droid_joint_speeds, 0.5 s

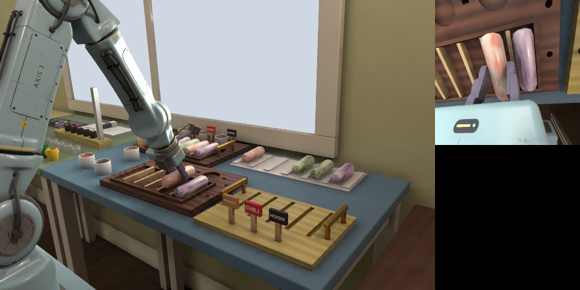R joints -9 21 -4 131 61 0 122, 518 40 67, 47 2 -88, 4 -100 0, 32. Torso joints 487. Base. Camera -89 -628 415, 72 63 -29, 65 -76 -5

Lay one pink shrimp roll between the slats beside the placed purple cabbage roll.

[0.37, 0.08, 0.45, 0.03, -0.03, -0.23, 0.11, 0.57, 0.000, 0.000, 0.000, 0.000]
